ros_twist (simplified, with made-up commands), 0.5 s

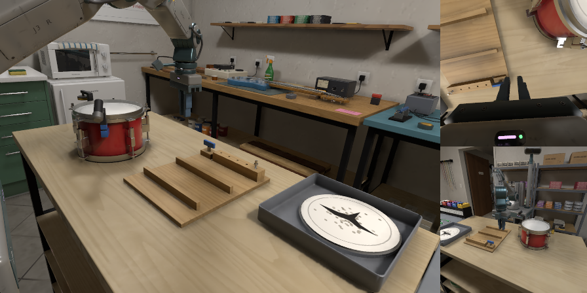R 652 218 156, 0 1 -100, 2 100 1, 16. Base. Camera 198 -491 381, 60 70 -37, 77 -63 6

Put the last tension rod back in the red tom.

twist: {linear: {x: 0.078, y: -0.258, z: -0.063}, angular: {x: -0.01, y: 0.00, z: 0.18}}
gripper: {position: 0.016}
cmd_vel: {linear: {x: 0.000, y: 0.000}, angular: {z: 0.000}}
